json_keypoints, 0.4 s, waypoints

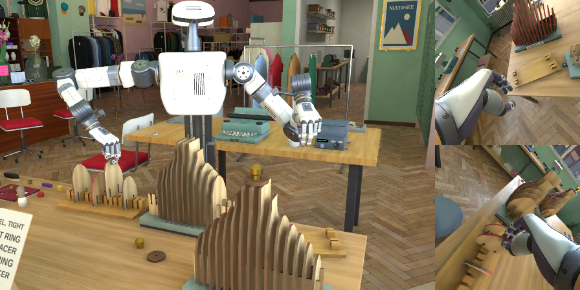R 382 -289 197, 0 -1 -100, 25 97 -1, 2, tips 15 41 124, 21 58 125, 4 57 124, -10 40 67, -22 39 60. L 440 440 293, 0 0 -100, -98 -17 0, 23, tips 15 -28 124, 23 -66 126, 6 -66 125, -10 -40 66, -22 -39 60. Base. Camera 1792 227 637, -96 -7 -26, -7 100 -1
{"right": {"points": [381.7, -288.4, 316.7, 379.4, -299.8, 196.8, 384.8, -278.6, 196.7], "thumb": [15.5, 40.6, 124.0], "index": [21.4, 58.1, 125.3], "middle": [3.7, 56.8, 124.1], "ring": [-9.8, 40.2, 66.5], "little": [-21.7, 39.2, 59.9]}, "left": {"points": [440.2, 439.8, 412.7, 419.1, 435.9, 292.7, 461.1, 443.3, 292.7], "thumb": [14.8, -28.0, 124.5], "index": [23.4, -65.6, 125.7], "middle": [6.1, -65.7, 125.1], "ring": [-10.0, -40.2, 65.9], "little": [-21.6, -39.3, 60.0]}, "base": [0.0, 0.0, 0.000]}

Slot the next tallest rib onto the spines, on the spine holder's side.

{"right": {"points": [407.7, -269.9, 412.3, 405.4, -280.4, 292.4, 410.4, -261.0, 292.3], "thumb": [15.6, 49.4, 121.1], "index": [20.7, 54.5, 123.5], "middle": [4.0, 53.0, 122.3], "ring": [-9.8, 40.2, 66.6], "little": [-21.3, 39.5, 59.2]}, "left": {"points": [440.2, 439.8, 412.6, 419.0, 435.9, 292.7, 461.2, 443.4, 292.6], "thumb": [14.8, -27.0, 124.6], "index": [22.7, -65.7, 125.7], "middle": [6.1, -65.8, 125.0], "ring": [-10.5, -39.8, 66.7], "little": [-21.4, -39.3, 60.1]}, "base": [-0.1, 0.0, 0.000]}
